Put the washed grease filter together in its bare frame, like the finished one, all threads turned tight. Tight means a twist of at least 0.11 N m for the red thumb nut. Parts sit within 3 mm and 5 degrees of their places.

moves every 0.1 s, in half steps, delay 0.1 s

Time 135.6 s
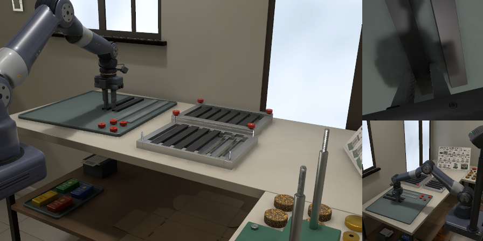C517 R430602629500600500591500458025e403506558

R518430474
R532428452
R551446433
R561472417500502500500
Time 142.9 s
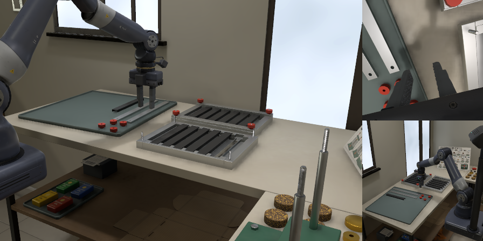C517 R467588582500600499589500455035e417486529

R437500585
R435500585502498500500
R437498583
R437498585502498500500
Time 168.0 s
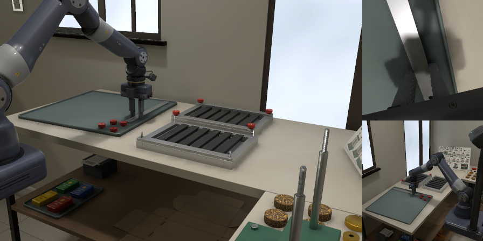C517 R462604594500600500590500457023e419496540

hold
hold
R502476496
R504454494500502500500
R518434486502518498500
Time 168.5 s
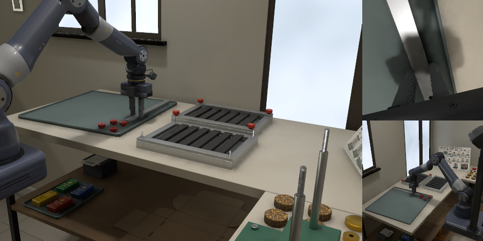C517 R462599593500600499590500457023e418494539

R532430476502538498500
R544444464502554498500
R550468459502562500500
R554484457502566500500
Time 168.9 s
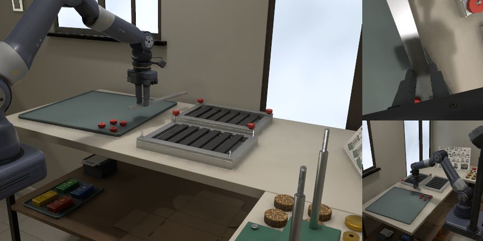C517 R471588587500600500569500427023e420490532

R554494457500568498500
R550498459500568498500
R550498459500566498500
R552498459500566496500
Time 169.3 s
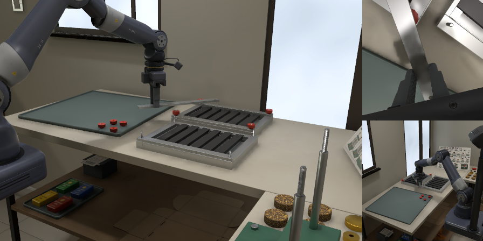C517 R483588578500600500524500403023e425491529

R552498457500566496500
R554498455500568496500
R556498455500566498500
R560500453500560498500
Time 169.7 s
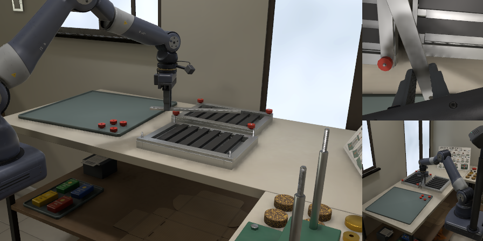C517 R497588567501600499468499405023e431494525

R561504451500550498500
R548510461500530498500
R530514472
R514508486
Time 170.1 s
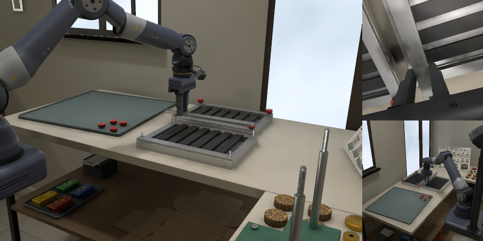C517 R505590561501600499451500413023e438499522

hold
hold
hold
hold
R498498498498500498500
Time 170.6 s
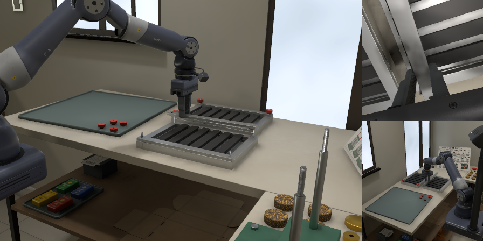C517 R506591560501600499451500413023e438499522

R498498500
R498496500500500498500
hold
hold
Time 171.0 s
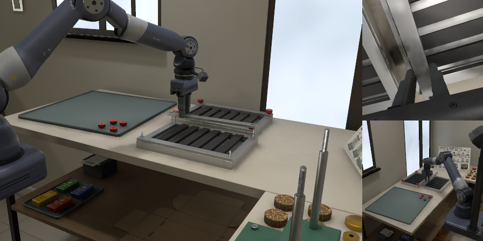C517 R506591560502600499451500413023e438499522

R498498498
hold
R502500502
R504500506
R504500510
R504500510
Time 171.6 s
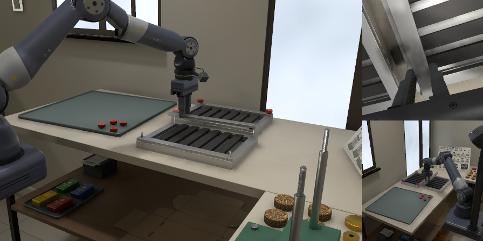C517 R507591561501600499451500413023e439500523

R504500508
R504500508
R504500508
R504502506
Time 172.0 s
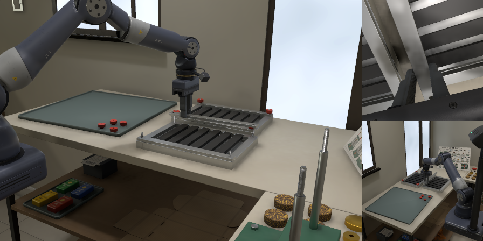C517 R508592563501600499451500413023e440502524

R502504502
R500508500
R498508498
R498510498
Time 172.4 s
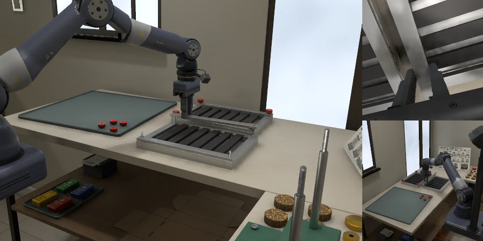C517 R508593564501600499451500413023e440503525

R498508498
hold
hold
hold
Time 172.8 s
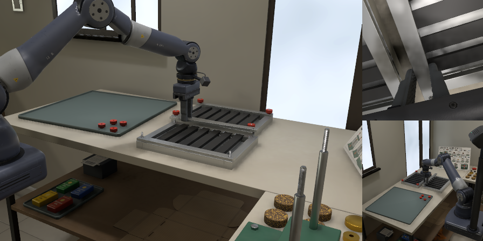C517 R508595564502600499451500413023e440504525

R500500500
R500506500500500500500
R498508498
R498508498500500500500
R498508498
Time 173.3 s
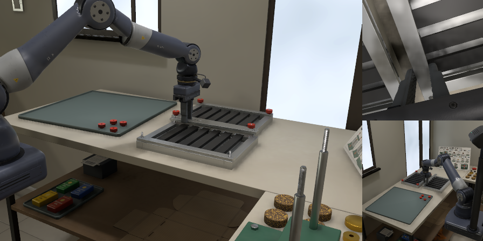C517 R508597564501600499451499413023e441505525

R498510498502500500500
R498508498
R500506498500500500500
hold
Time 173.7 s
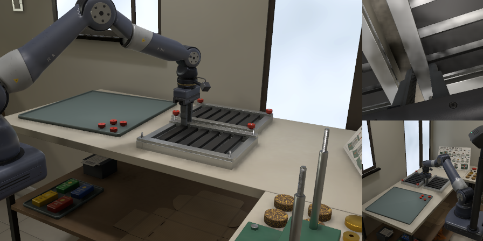C517 R508599564500600500451500413023e442506525

hold
R498500500500500500510
R498500500500500500507
hold
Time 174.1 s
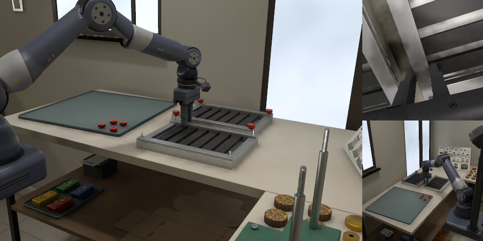C517 R508599564500600500451500413030e442506525

hold
R498494498
R494476498
R486454500500498500500
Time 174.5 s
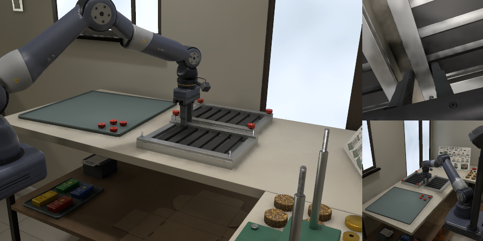C517 R508598564500600500451500413030e441505525

R460446508500488500500
R432448513500478500507
R418466515500470500500
R416484513500464500500
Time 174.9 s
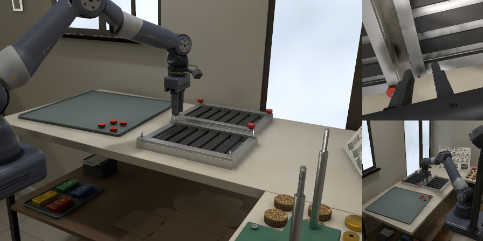C517 R493588567500600500468500405037e432494524

R418496513500462502500
R422498513500462502500
R426498513500462500500
R428498513500462500500
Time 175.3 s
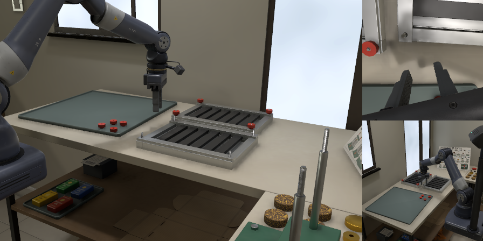C517 R479588570500600499492500400037e422486524

R426498513500464502500
R426498513502464502500
R422498513502462500500
R418498513500462500500
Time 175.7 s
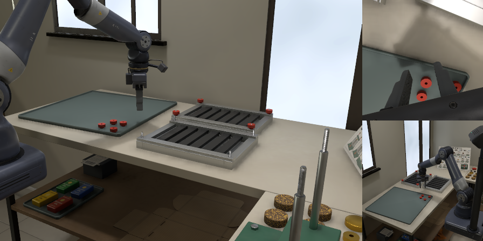C517 R460588573500600500524500403037e413481524

R414502515500466500500
R416504515500472502500
R432510511500484502500
R454514508500494500500
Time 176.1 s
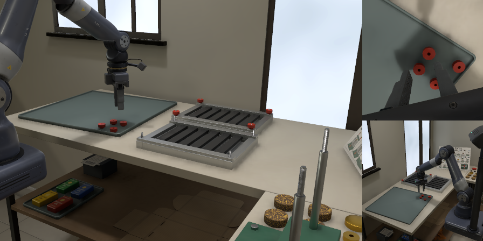C517 R444589576500600500540500408037e405477524

R478512504
R492504500
hold
hold
hold
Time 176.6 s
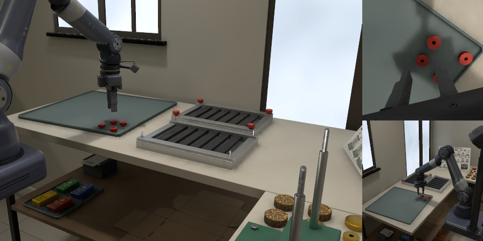C517 R442591576500600500540500408037e404477525

hold
R502500498
R504500498
hold
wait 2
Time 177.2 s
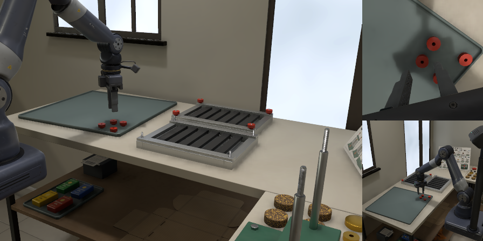C517 R443591576500600500540500408037e404477525

R498526498
R498552498
R500558498
R500548500
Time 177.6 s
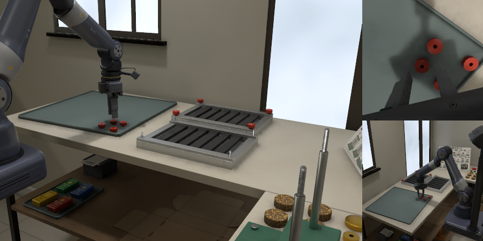C517 R443599576500600500540500408037e407481529

R500530498
R500512498
R500502498
hold
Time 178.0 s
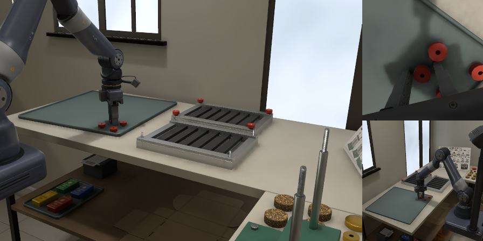C517 R443604576500600500540500408037e409483531

R498500498500500500462
hold
R500498498
hold
